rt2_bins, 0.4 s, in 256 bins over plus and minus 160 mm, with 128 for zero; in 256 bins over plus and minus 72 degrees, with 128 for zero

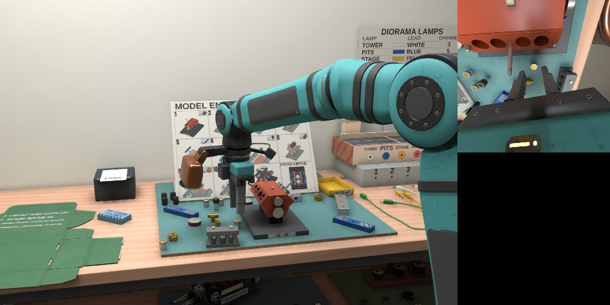R 599 430 71, 0 0 -100, -87 -49 0, 32. Camera -433 289 473, 96 15 -24, 15 -99 -1

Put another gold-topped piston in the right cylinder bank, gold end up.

0 128 128 124 129 128 128 180
